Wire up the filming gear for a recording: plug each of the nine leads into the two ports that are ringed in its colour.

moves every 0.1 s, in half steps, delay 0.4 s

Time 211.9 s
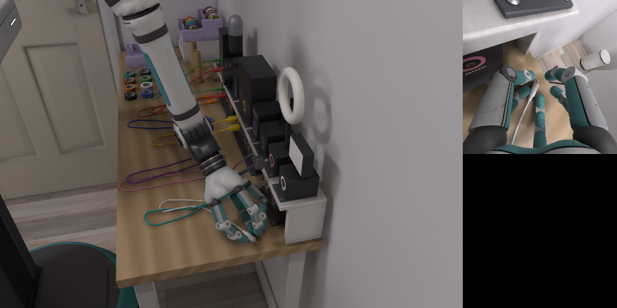C538 R507667394548567443414523454037t500473647i525492647m516522647r486521646l476491646e439530433

R497498500t500504498i494503497m497495496r504488493l509507494
Rt500497502i504501503m504503503r498495499l500504500
Rt500490505i513498507m508511507r493502503l491501504
Rr493502503l490501504
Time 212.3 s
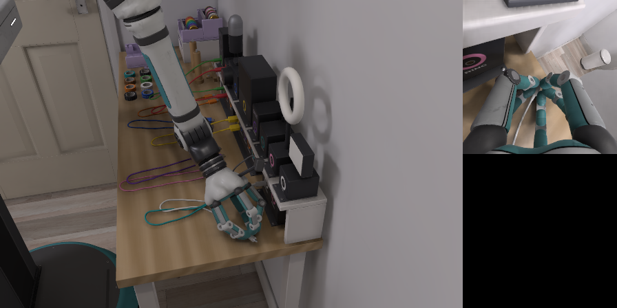C538 R507668395548567443414523454008t500487640i508496638m504507638r495514641l489493641e439531434

Rt500497501i505499502m502504502r497499500l497502501
Rt500510496i488504494m493490494r506489494l511506494
Rt500517491i478507486m488482487r512482487l520508487
Rt500513493i482506489m490485489r510483488l518508488
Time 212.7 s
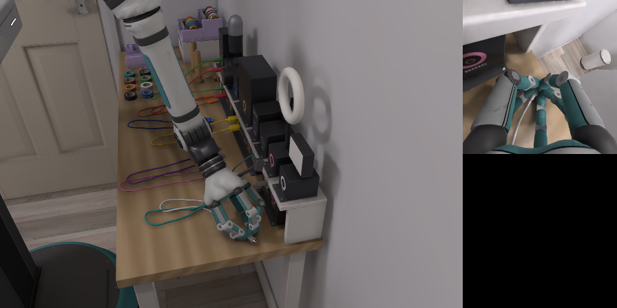C538 R507668395548567443414523454018t500481644i515495643m508512642r491515643l485493643e439531434

Rt500505497i493503495m495494496r505486492l510508493
Rt500498501i503501501m502502502r499493497l501505499
Rt500492504i511498506m506509507r494500502l492502504
Rt500492504i511498506m506509506r494500502l492501504
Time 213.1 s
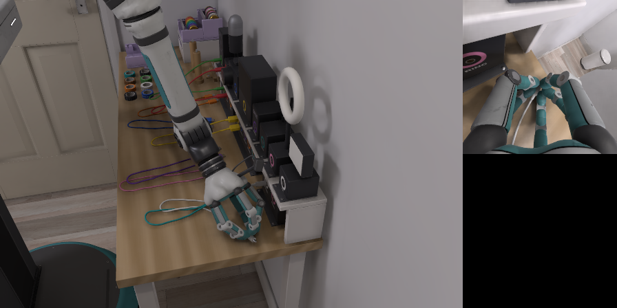C538 R507668395548567443414523454007t500488641i508496639m504506638r495514642l490493641e439531434

Rl494501502
Rt500505498i494503497m496495497r503492496l507504496
R497498500t500514493i482506489m490486490r509485490l517507489
R497496500t500515491i479507486m489483487r511482487l520508487
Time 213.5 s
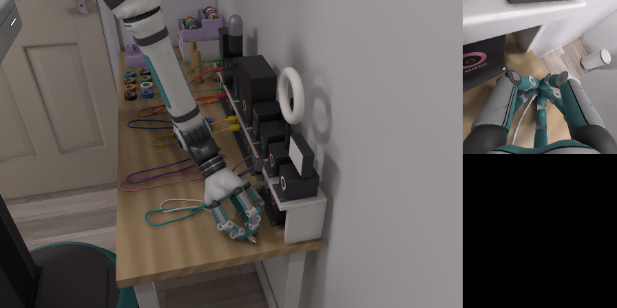C538 R507668395548567443414523454015t500483643i514495642m507510642r492515644l486494643e439531434

R499490499t500493505i509497506m506509506r493503504l491501505
R499488499t500490506i513497508r492504505
R499484499t500492504i512498506
R500480500r498502501
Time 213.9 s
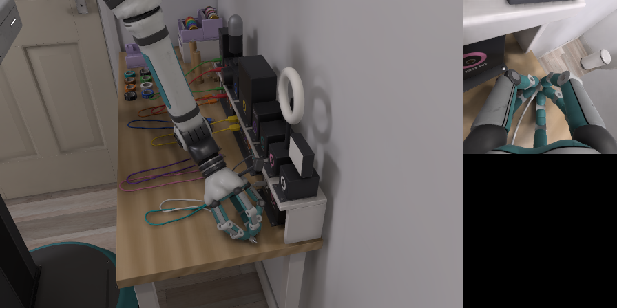C538 R507668395548567443414523454007t500488641i509496640m504507640r494514643l489493642e439531434

R500476500t500499500l499500500
R497474500m501500500
R497476500i500499500
Ri499500500m501500500
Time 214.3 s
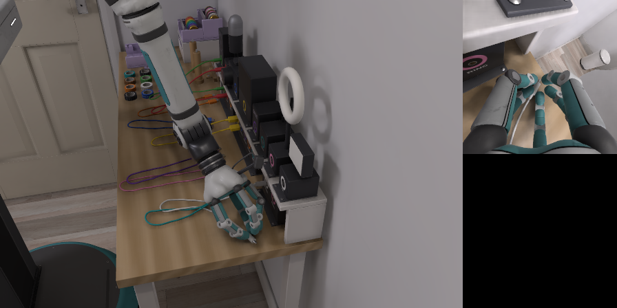C538 R507665395548567443414523454025t500479646i520494646m510516647r487518647l480494647e438528434

R499496499i499500500m501500500
hold
hold
hold
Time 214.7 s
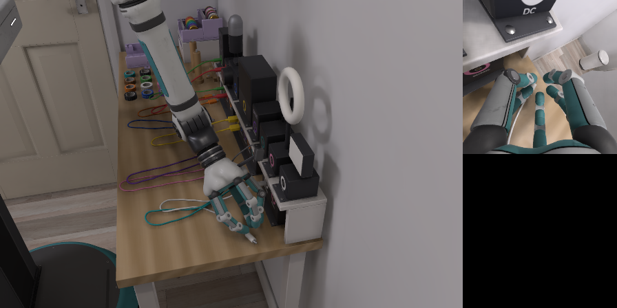C538 R507660395548567444414523454026t500479646i521494646m511517647r487517647l480494647e438524434

R499504501504502504500t500497500i503499500m502503500r498503500l496499500
R497510503510506509500t500493500i506498500m504506500r496505500l493498500
R494512503512508511500t500494500i506498500l494498500
R496510504512506508500
R497506503509504505500
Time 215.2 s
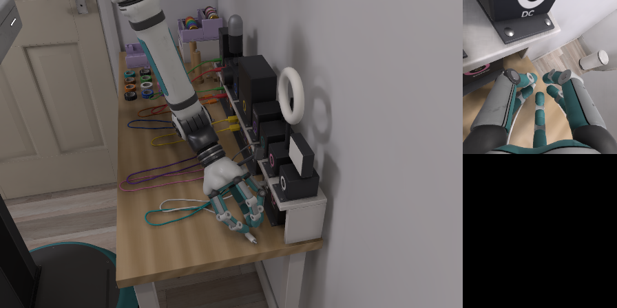C538 R507661395547568444414522455028t500478646i521494646m512517647r487518647l479494647e438524434

hold
R497498500
hold
hold
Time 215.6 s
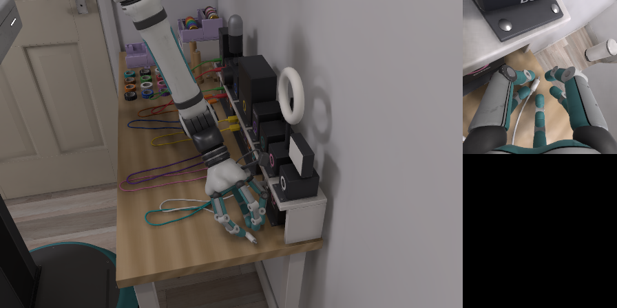C538 R506663396541575448411520460039t500472647i526492646m516522647r484522647l474492647e438524433

R503506494
R508512488
R508514488
R504510493
R501506496
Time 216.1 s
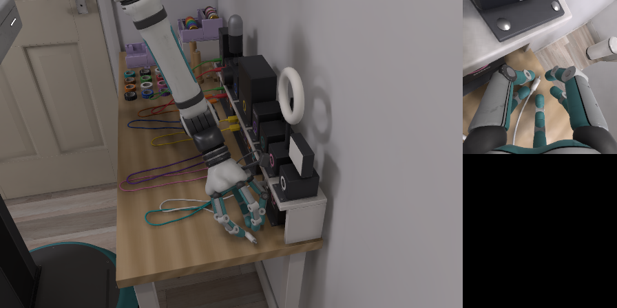C538 R506664396540576448410520461040t500472646i527492646m516523647r484522647l473492647e438525433

R499506499t500502500i499500500m499498500r502498500l502500500
R497506500t500501499i498500499m499498499r501498499
R496506502t500505498i493502497m496494497r503495497l505502498
R496506502t500508497i489504496m493490495r505491496l509504496
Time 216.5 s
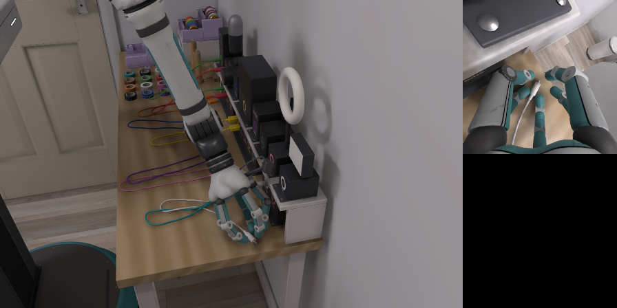C538 R508667394540576448410520461039t500472647i527492646m516523647r484522647l474492646e438528432

R496504502t500510496i487504494m492488493r507489494l511505494
Ri490503495m494491495l509504495
R499498501t500504498i493502497m496495497r504492496l507504496
Rt500500501i500500501m500501501r500496499l502504499
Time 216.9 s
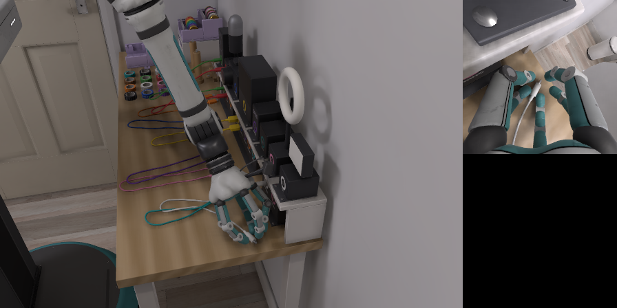C538 R508668394540576448410520461031t500475645i523493645m514519645r487518644l479492645e438529432

Rt500501501i499501501m499499501r501495499l503505499
R499498499t500502500i498501500m498498500r502493498l505505498
Rt500503499i496502498m497497499r502492497l506506497
Rt500503499i496502498m497496498r503491496l506506497
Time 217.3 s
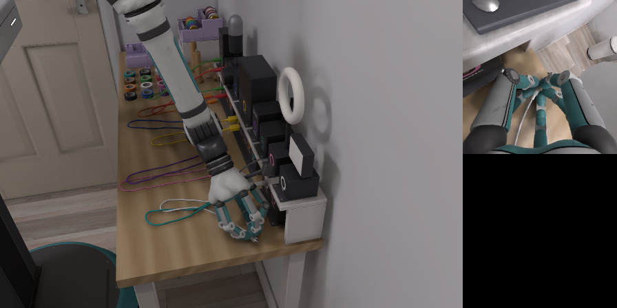C538 R508668395540576448410520461012t500484642i511496640m507509640r493513642l486492642e438529432

Rt500503499l506506497
Rt500500501i500501500m500499500r500494498l503505498
Rt500495503i506499504m504505504r496500502l496503502
Rl497503502
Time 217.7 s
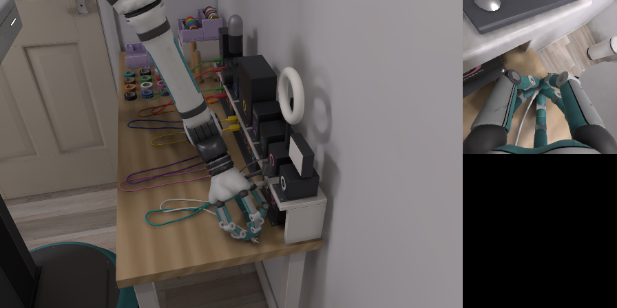C538 R508668394540576448410520461011t500485642i511496641m506509641r494513643l487492642e438529432

Rt500499501i502500501m501502501r499496499l500504500
Rt500505498i494502497m496495497r504491496l508505496
Rt500508496i490503494m493491494r506488493l511506493
Ri492503496r505489494l510506494
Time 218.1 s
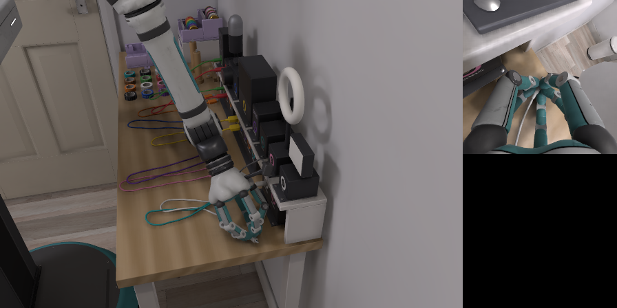C538 R508668394540576448410520461015t500483644i513495643m508511643r493515645l485492644e438529432

Rt500504498i494502497
Rt500498502i503500502m501502502r498496499l500504500
Rt500496502i505499503m503504503r497498500l498503501
Rt500497502
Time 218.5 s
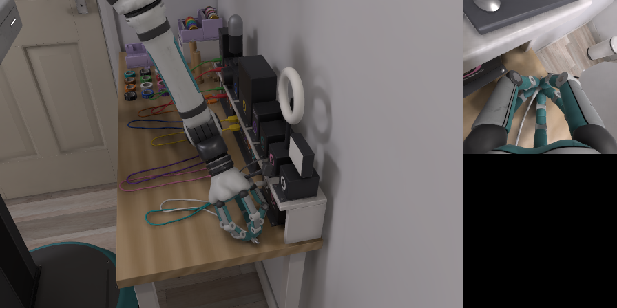C538 R508668394540576448410520461009t500487643i510496641m506508642r495513644l488492643e438529432

Rt500501500i500501500m499500500r500495499l502504499
Rt500505497i493503496m496494496r504490495l508506495
Rt500507496i490504494m494492494r506488493l511507493
Rt500506497m495493495
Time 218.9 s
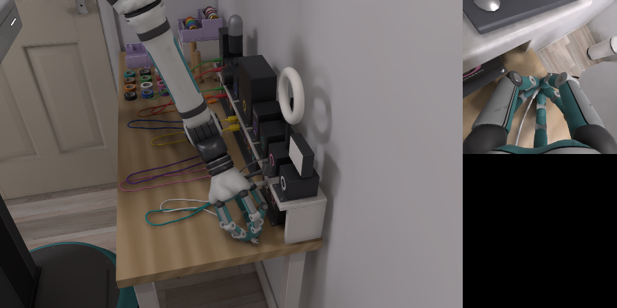C538 R508668394540576448410520461013t500484644i513495644m508510644r493514645l486492645e438529432

Rt500502500i497502499m498497499r502492496l506506497
Rt500496503i504499503m502503503r497498501l499503501
Rt500497502m501503502r497497500
Ri502500501m500502501r498496499l501503500
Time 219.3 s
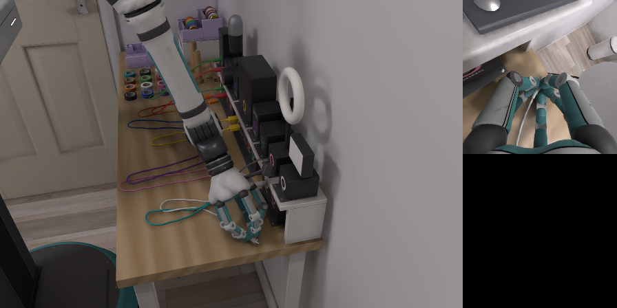C538 R508668394540576448410520461008t500488643i509496642m506508642r495513644l488493644e438529432

Rt500504498i496502497m496496497r503491496l507505496
Rt500508496i490504494m493491494r506487493l512507493
Rr506487492
Rt500496503i506499504m504505504r496501502l496502502
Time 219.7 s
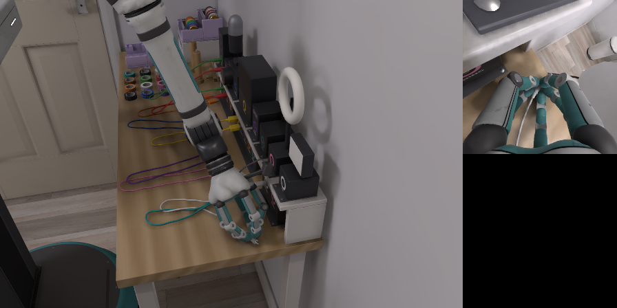C538 R508668394540576448410520461013t500485645i512495644m507510644r493514646l486492645e438529432

Rt500495503m504506504r494501502l495503502
Rr494500502l495503502
Rr494499501l496504501
Rm501501500
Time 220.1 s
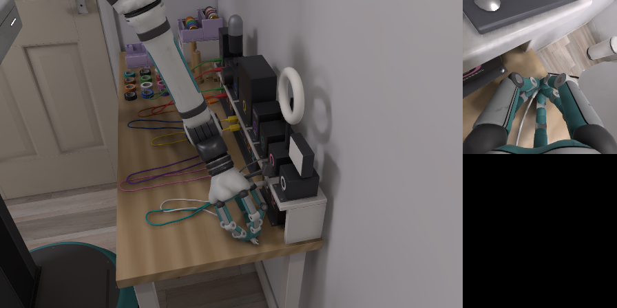C538 R508668394540576448410520461007t500488644i510496643m505507643r495513645l488493645e438529432

R497500500t500498500i502499500m502502500r494500501l495504501
R499498499t500497500i503499500m503504500r493501501l493504501
R500496497t500499500i501499500m502502501r493500501l495504501
R501496496t500496500i504499500m503504500r492502500l492503500
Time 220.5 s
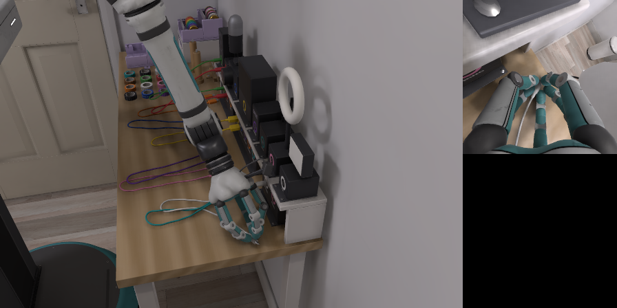C538 R508668394540575448410520461017t500483647i516495647m509513646r491515647l484493647e438529432

R501500496t500498500i502499500m501501500r494501500l495503500
R500502497t500495500i505498500m503504500r493503500l492501500
R499504499t500499500i502499500m501501500r495501500l495501500
R497506500l496501501
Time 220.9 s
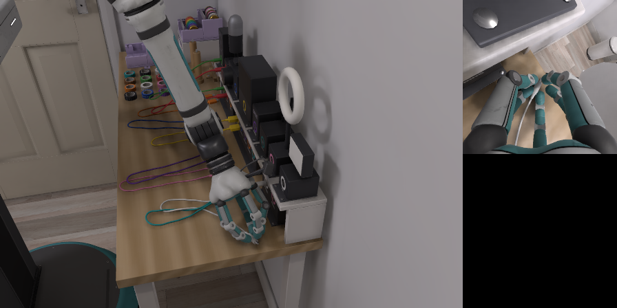C538 R508667394540575448410520461023t500481647i518494647m511515647r488516647l480494647e438529432

R496508502t500502500i498501500m499499500r499501501l498499501
R494510503t500503500i497501500m498497500r502499501l502500501
R494510503t500504500i496502500m497496500r502499501l502500501
R496508502t500505500i495502500m497496500r501498502l501501502
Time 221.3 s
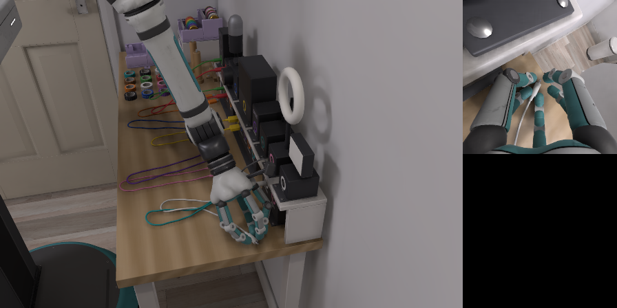C538 R509667393540575448410520461029t500478647i521493646m513518646r486518646l478494645e438529431

R496508502t500505500i495502500m497496500r500498502l501502502
Rt500504500i496501500r499497502l501502502
R497508500r499496501l501503501
R499506499t500503499i496501498m497497498r499496499l501503499
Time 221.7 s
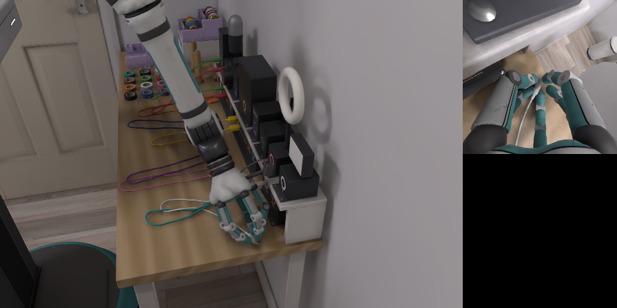C538 R508668394540576448410520461020t500482647i518495647m511515647r491516645l484493645e438530432

Rt500501500i499500500m499499500r498497501l500504501
Rr497497501
Rr496497501l499505502
hold
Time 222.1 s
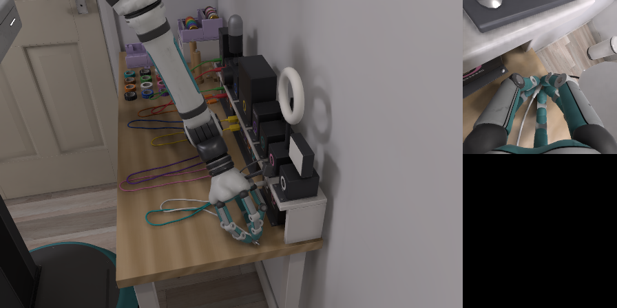C538 R508669395540576448410520461013t500486647i513496646m509512647r495514646l487492645e439530432

Rr495496500l498506501
hold
R498504496r494495500l497507500
R498500496l497508500
R498498496r493494500
R499498499r493493500l498509500
R499496499r494492499
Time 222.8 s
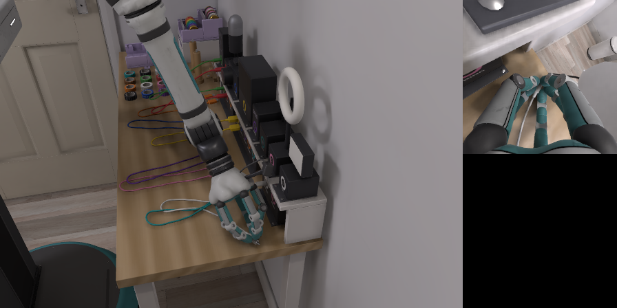C538 R508669395540576448410520461013t500486647i513496647m509512647r495514647l488493647e439530432

R499494499r494491498l500509499
R499492499
R497490500r496490497
R497484500l504510497
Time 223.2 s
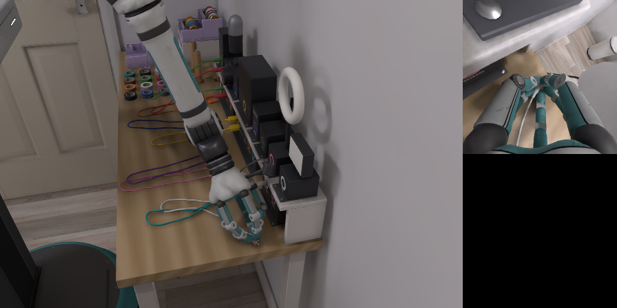C538 R508668394540576448410520461014t500486647i513496647m508511647r492515648l484494648e438529432

R497480500r498489496l505510496
R499478499r499488495l506510495
R499480499r500488495l507510495
R499488499r500487495l508511495
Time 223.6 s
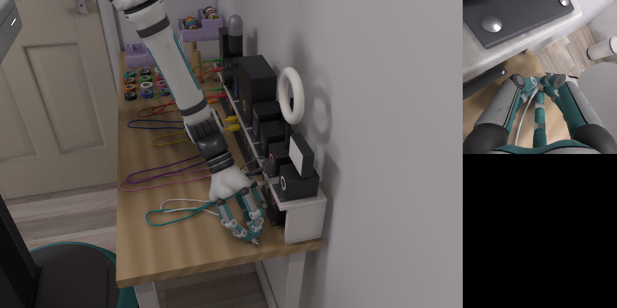C538 R508666394540576448410520461015t500486647i513496647m508511647r489515649l482494649e438527432

Rr500487494l508511494
Rr500486494l509511494
R497498500r500486494l509511494
Rr500486494l509512494
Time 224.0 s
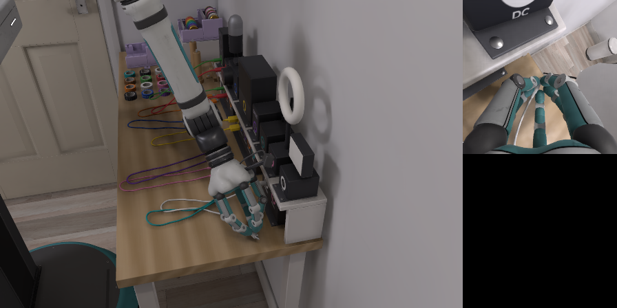C538 R508662394540576448410520460014t500486647i513496647m508511647r490514648l483494649e437524432

Rr500485493l509512493
hold
Rr500484493l509513493
Rr499484493l509513493
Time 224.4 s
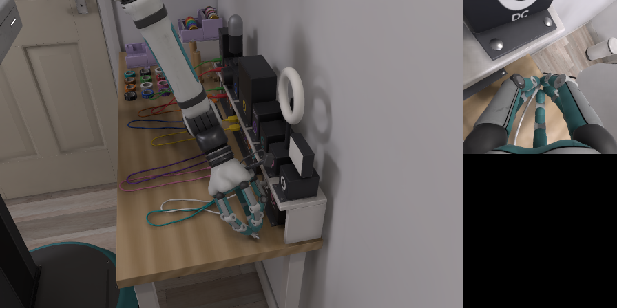C538 R508662394540576448410520461014t500486647i513496647m508511647r491514648l485494648e437524432

R499498501500498500500l509514493
R499500504500488500500r499484493
R498502509500476500500r499483493
R493504510500470500500l509515492
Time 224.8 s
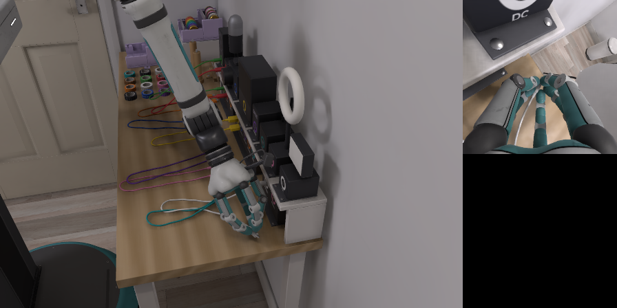C538 R508662394540576448410520461013t500486647i513496647m508511647r492513647l486494647e437524432

R494506513500470500500r498482493
R494506513500470500500
R495504512501470499500r498482492
R495504512501470499500l509516492
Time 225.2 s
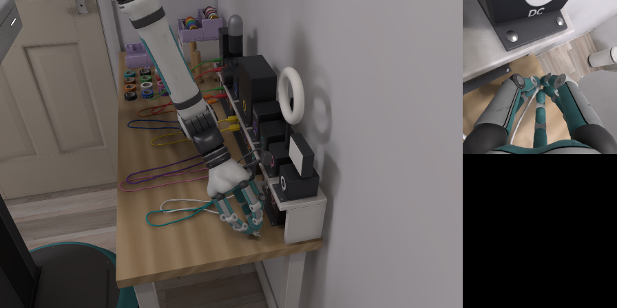C538 R508663396547575454417520447013t500486647i513496647m508511647r493513647l486494647e437522430

R495504512500470500500r498481492
R496506510500474500500r497481492
R498508509500478500500l509517492
R497510506500486500500r497480491l510517491
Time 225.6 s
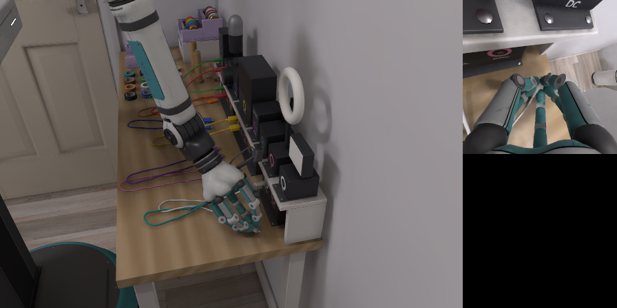C538 R507664399556575466431520430012t500486647i513496647m508511647r493513647l486494647e436522427

R497510503t500498500i501500500m501501500r496481491l508517491
R499506501t500496500i504499500m502503500r494484492l505516492
Rt500496500r493484492
Rr493484492l504517492
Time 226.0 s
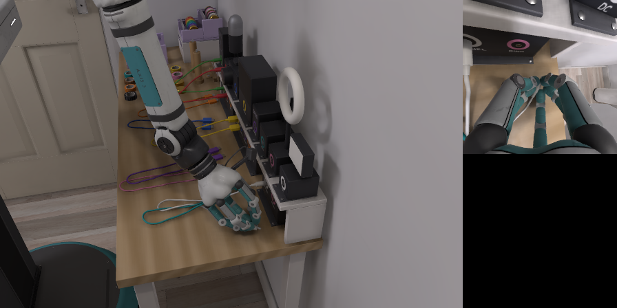C538 R507667402561575476443520420012t500486647i513496647m508511647r493513647l486494647e436523424

hold
R497496500t500496500i504499500m502503500r492487493l502516493
R497494500t500496500m503504500r492488493l501515493
R497488500i503499500r493488494
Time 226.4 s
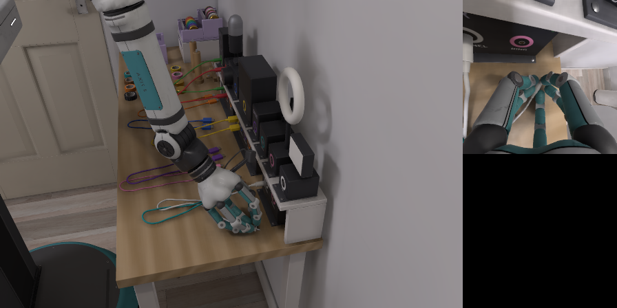C538 R507668402561575476444520420018t500482647i517495647m510514647r490514646l484494646e436524424

R493484502t500499500i501500500m501501500
R485476505503500506500r497486495l505513495
R472468510505500512500l506512496
R457466515507500517500r498486496
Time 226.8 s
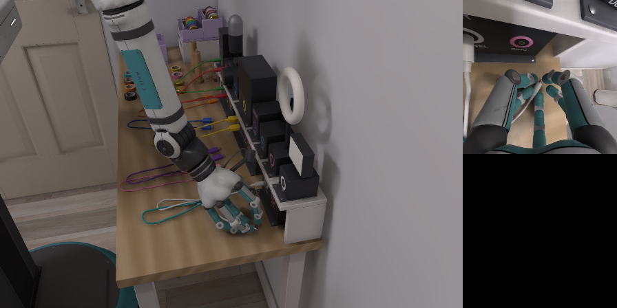C538 R507666402561575476444520420027t500479647i520494647m513517647r485516645l479496645e436523424

R446472521508500518500r499486496l507511496
R450480520507500517500
R460486515506500514500r500486496l507510496
R476492508503500508500
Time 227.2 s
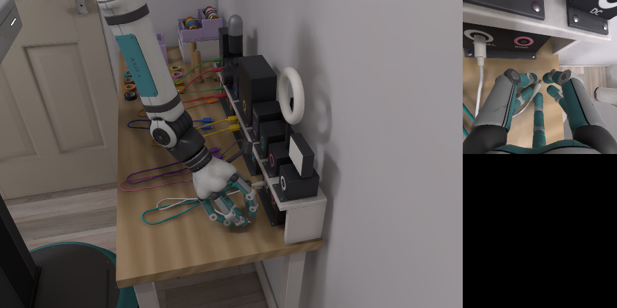C538 R501661404555581478442518420027t500478647i520494647m513517647r485516645l479496645e434514424

Rr500487495l507510496
Rr500488495l507510496
Rr501488495l507510496
Rr500489495
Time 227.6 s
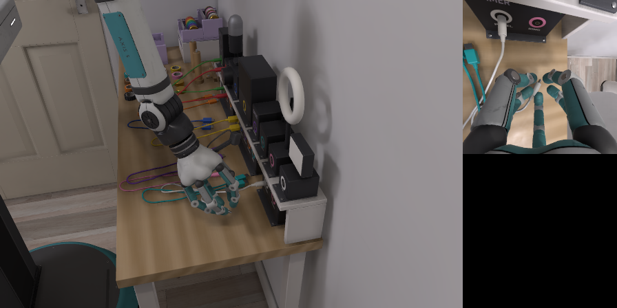C538 R492658407547586482441515421027t500478647i520494647m513517647r486515647l479495646e431507425

Rr500489495l506509496
hold
hold
Rr500490496l505509496
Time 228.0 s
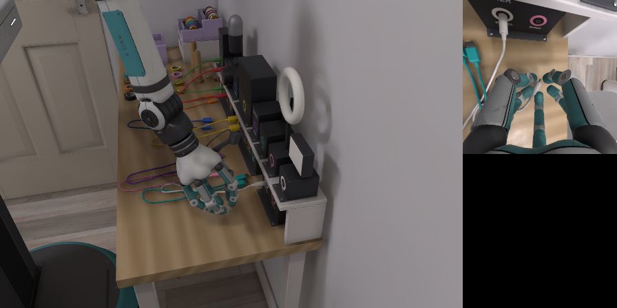C538 R492658407547586482441515421026t500478647i520494647m513517647r487516647l481495646e431507425

R504500498499502499500
R514506494498502496500r499491496l504508496
R525510490500504494500
R533514487498504493500r499491497
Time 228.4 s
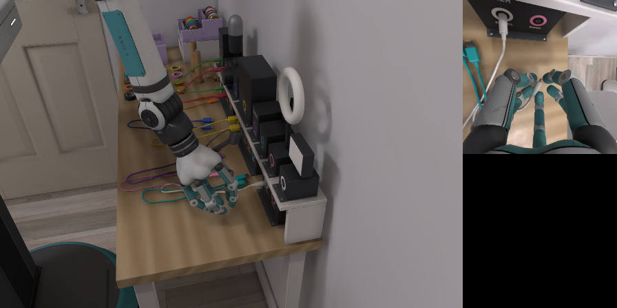C538 R492658407547586482441515421026t500478647i520494647m513517647r488515646l481495646e431507425

R535516485497504492500l503507497
R536518487497504492500r499492498
R532518488497506492500r499492497l503507498
R522520490497504494500l503507498
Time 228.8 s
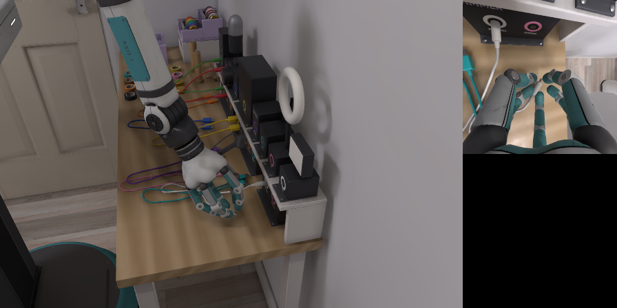C538 R498660405549584479439517422026t500478647i520494647m513517647r488515646l481495646e433512425

R515518492497502494500
R510516495498502496500r499493498l503506498
R504510498500502497500t500497500i503499500m502503500r497496498l499505498
R501502499r496498498l498505498
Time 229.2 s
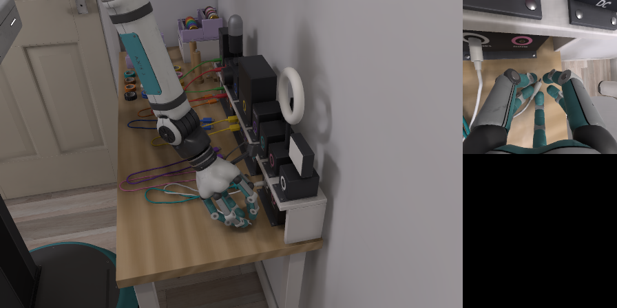C538 R505665403553581476437518424026t500478647i520494647m513517647r488515646l481495646e435519425

R501496499l498504499
R501494499t500496500i505498500m503504500r495501499l495503499
R501494499t500497500i503499500m501502500
R501496499t500495500i505498500m503504500r495503500l493500500
